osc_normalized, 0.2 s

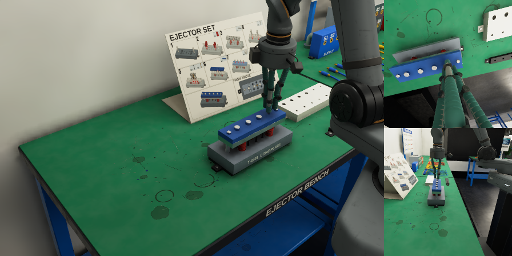R 467 -239 136, -1 -1 -100, 24 -97 0, 15. Base. Camera 92 699 722, 47 -68 -56, -82 -57 0

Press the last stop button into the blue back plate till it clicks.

[0.001, 0.001, -0.016, 0.000, 0.000, 0.000, 0.88, 0.000, 0.000, 0.000]
